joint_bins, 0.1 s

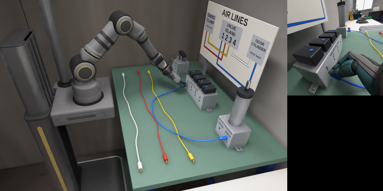R joints -13 41 7 103 89 -46 24, 592 52 49, 76 11 -64, 0 -99 -17, 0, tips 8 47 100, 16 35 102, 5 37 60. Torso joints 575. Base. Camera 154 -848 655, 17 80 -58, 98 -21 0

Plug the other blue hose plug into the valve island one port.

128 128 128 128 128 128 128 1 129 137 123 130 117 122 128 128 126 128 128 128 128
